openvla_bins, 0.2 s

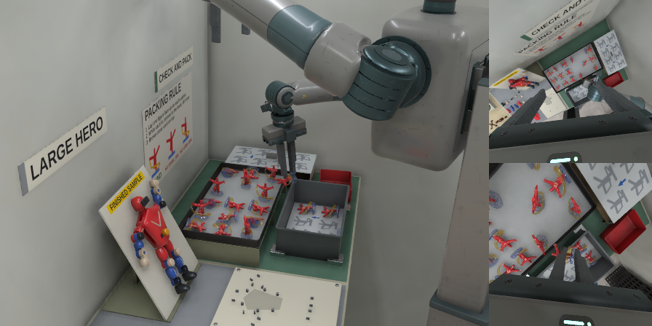R 138 26 1779, 13 87 47, 89 -31 34, 19. L -36 -353 1551, -2 91 41, 57 -33 76, 128. Base. Camera 907, 2 -91 -41

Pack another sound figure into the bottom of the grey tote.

146 140 118 128 182 146 28 128 128 128 128 128 128 255 128 128 128
